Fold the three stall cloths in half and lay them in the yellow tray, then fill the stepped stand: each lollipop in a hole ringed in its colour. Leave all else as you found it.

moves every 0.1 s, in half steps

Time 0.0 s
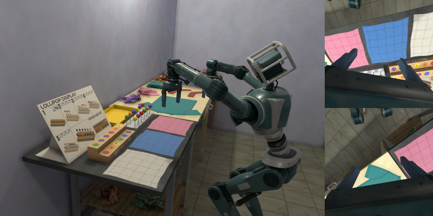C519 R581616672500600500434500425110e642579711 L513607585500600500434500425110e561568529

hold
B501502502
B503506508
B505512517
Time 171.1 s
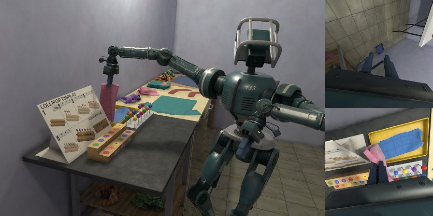C519 R420600633488599503529500596003e501550637 L580619473458582461441443443028e669576459

hold
hold
hold
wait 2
R496508500498502499500
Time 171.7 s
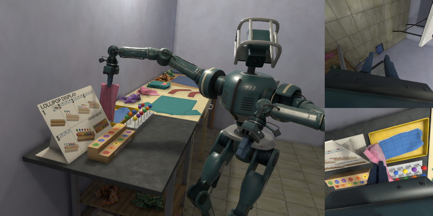C519 R420600633488599503529500596003e501550637 L580619473458582461441443443028e669576459

R494518503
R497524514497500501500
R500526525494500503500
R504524534494500503500
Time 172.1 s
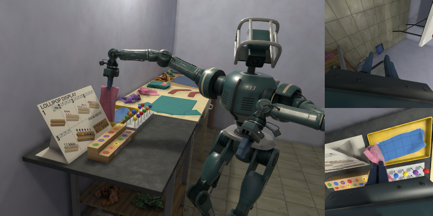C519 R419605637487599500529504596003e501552639 L580619473458582461441443443028e669576459

R508522536494500503500
R508520536495500504500
R509520534495502504500
R509522534495502502500
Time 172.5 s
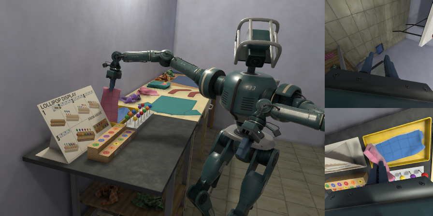C519 R421610645485599496530509595003e504553649 L580619473458582461441443443028e669576459

R509522534495500502500
R509522534495500502500
R510524533495500502500
R510526533496500503500
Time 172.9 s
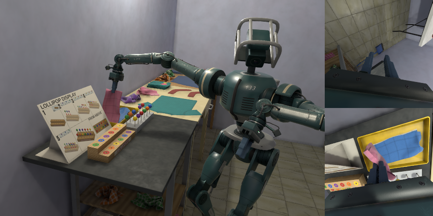C519 R423615652483598492529513595004e507556656 L580619473458582461441443443028e669576459

R508526532495500502500
R511526531495500502500
R511526531495500502500
R509526530495500502500e512530527
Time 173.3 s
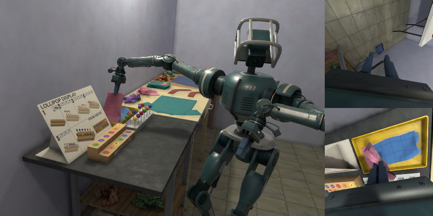C519 R425621659482598488529517594004e510561662 L580619473458582461441443443028e669576459

R508528532496500503500
R509530530496500503500
R507528529495500502500
R507528529495500502500
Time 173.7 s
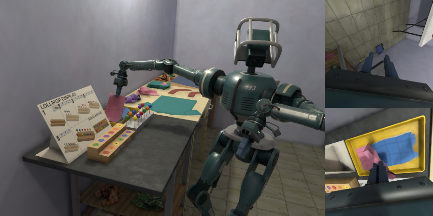C519 R427627666481597484529521593004e512568667 L580619473458582461441443443028e669576459

R510530528495502502500
R509532525495500504500
R509532525495500504500
R507532524495500502500
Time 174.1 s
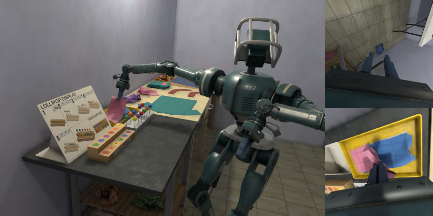C519 R429634671478596480528525592004e515572671 L580619473458582461441443443028e669576459

R506532526495500502500
R507534524496500503500
R507532524496502503500
R507532524494502503500
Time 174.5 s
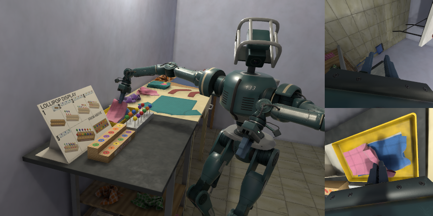C519 R431641677477594477529529591004e515574671 L580619473458582461441443443028e669576459

R506534522494500503500
R504532518495500502500
R504528514
R504522509497500501500
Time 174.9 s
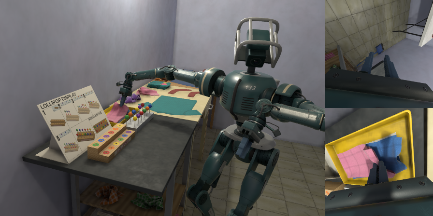C519 R432648680476593473528533590004e514579671 L580619473458582461441443443028e669576459

R503516506
hold
hold
hold
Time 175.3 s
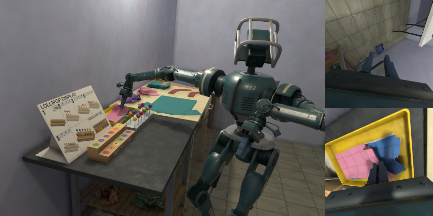C519 R432650681475593473528534590004e514580671 L580619473458582461441443443028e669576459

R501500507
R502500513498500499510
R503500511497500501509
R505498512500500500513
